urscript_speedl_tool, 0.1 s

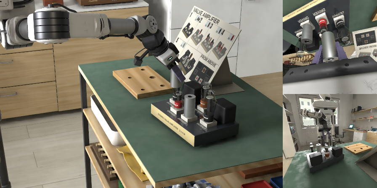R 125 593 1490, 52 83 20, -35 -1 94, 35. Base. Camera 773, 0 41 91, 100 0 0

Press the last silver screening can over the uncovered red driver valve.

speedl(in_tool([-0.004, -0.011, 0.011, 0.00, 0.00, 0.00]), a=5)
rq_move(255)
set_base([0.000, 0.000, 0.00])
